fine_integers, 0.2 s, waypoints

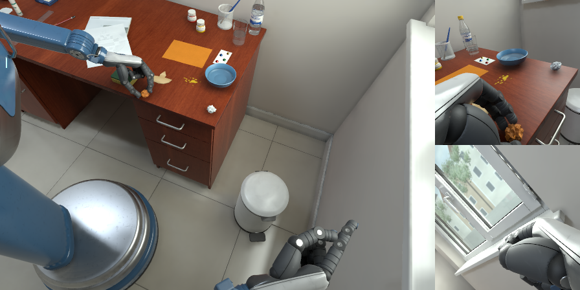R 668 -462 1049, 66 74 -14, 75 -64 14, 0, tips 47 115 134, 41 155 175, 7 57 94, -14 53 87, -33 53 85. L 447 302 778, 17 -43 -89, -97 -24 -8, 29, tips 22 -41 176, 34 -90 178, 9 -91 178, -14 -59 87, -31 -57 79. Camera 405 -529 1596, 24 48 -84, 92 -38 5
66786,-46231,104880,-18326,-9833,-17032,0,4709,11503,13384,4090,15483,17450,733,5711,9406,-1437,5303,8732,-3260,5254,8511,44726,30167,77756,22204,-17726,6117,2852,2176,-4060,17629,3402,-8955,17805,919,-9129,17770,-1441,-5869,8661,-3051,-5693,7863

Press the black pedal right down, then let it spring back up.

66814,-46240,104883,-18312,-9843,-17058,0,4709,11403,13184,4093,15570,17328,736,5670,9047,-1362,5255,8391,-3060,5354,7811,44735,30164,77740,22204,-17722,6112,1393,2179,-4363,17570,3376,-8783,17767,917,-9017,17737,-1379,-5827,8713,-2993,-5685,7851
